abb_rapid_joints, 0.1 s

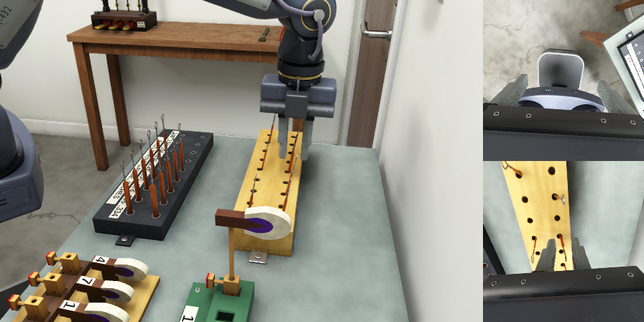R joints 40 34 11 68 -25 70 115, 473 -530 87, 0 1 -100, 65 -76 -1, 24. L joints -42 24 2 83 -15 88 46, 377 -5 286, 0 0 -100, 0 -100 0, 110. Torso joints 468. Camera 23 -953 417, 54 68 -50, 78 -63 0
T_ROB_R: MoveAbsJ [39.7,34.0,11.0,68.0,-24.6,69.7,115.0], vmax, fine, tool0;
T_ROB_R: g_MoveTo 23.8;
T_ROB_L: MoveAbsJ [-42.3,23.6,1.6,82.8,-15.0,87.9,46.3], vmax, fine, tool0;
T_ROB_L: g_MoveTo 110.0;
Set_torso [468.2];

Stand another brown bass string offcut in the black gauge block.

T_ROB_R: MoveAbsJ [39.9,35.0,10.7,69.1,-24.9,67.4,115.4], vmax, fine, tool0;
